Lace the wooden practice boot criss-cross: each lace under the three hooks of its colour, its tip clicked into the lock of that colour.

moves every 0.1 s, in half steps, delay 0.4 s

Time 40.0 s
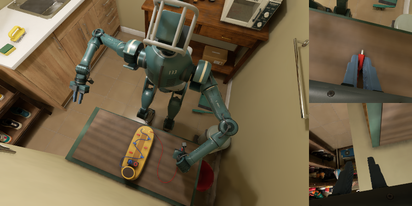C564 R378718355472567431593500462028e407681466 L552754286517587547594500466011e598679303

L473382502467476508500
L467378504461470510500
L467378504459470511500
L468380501457470510500
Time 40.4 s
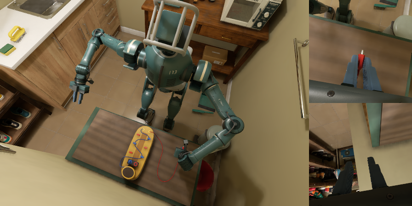C564 R378718355472567431593500462028e407681466 L551741286514589543595500468011e603672304

L468378499457468510500e515446522
L467378502458468514500e508446521
L465376505461470517500e503450518
L462378506464474522500e498450518
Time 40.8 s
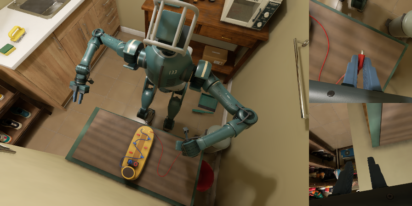C564 R378718355472567431593500462028e407681466 L545715287501598518599501488011e612660310

L458380507467476525500e496452517
L454378509469478531500e493458515
L452376510470480535500e489456517
L453376511470480535500e487454518
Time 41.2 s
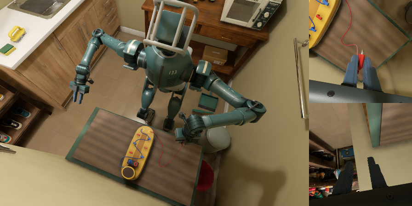C564 R378718355472567431593500462028e407681466 L538688288491598485599511510011e614649314

L453374511470480535500e481452518
L451376512470482535500e477452517
L449378513470484535500
L440384516473490536500
